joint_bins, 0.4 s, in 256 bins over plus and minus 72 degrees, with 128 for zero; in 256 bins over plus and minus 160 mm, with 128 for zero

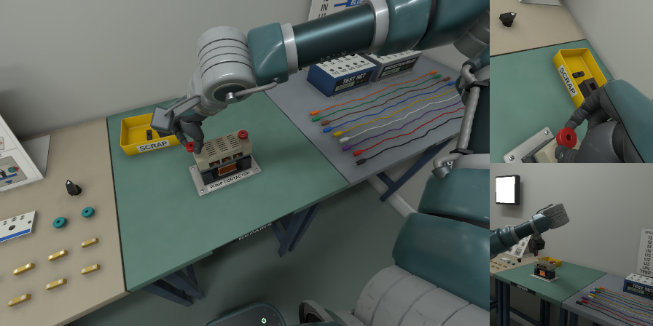R joints 128 42 -118 125 -97 48 -128, 459 -15 151, 0 0 -100, 81 59 0, 10, tips 15 29 124, 15 63 126, 7 45 63, -10 42 56, -22 42 51. Torso joints 649. Base. Camera 124 -27 484, 59 -20 -78, -32 -95 0

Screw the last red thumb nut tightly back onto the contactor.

122 133 128 122 138 121 99 0 128 128 128 128 128 128 128 128 128 128 128 128 128 128 128 128 128 128 128
